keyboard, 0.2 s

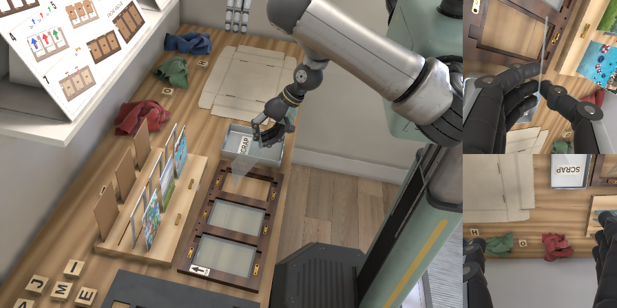R 67 556 1196, 0 100 0, -15 0 -99, 126, tips 0 -75 145, 23 74 147, 0 74 147, -23 74 147. L 143 788 921, -43 90 -4, -90 -43 -8, 0, tips 0 7 144, 23 -7 146, 0 -8 146, -23 -8 146. Base. Camera 963, 5 68 73, 100 -8 0

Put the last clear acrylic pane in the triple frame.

L> f1
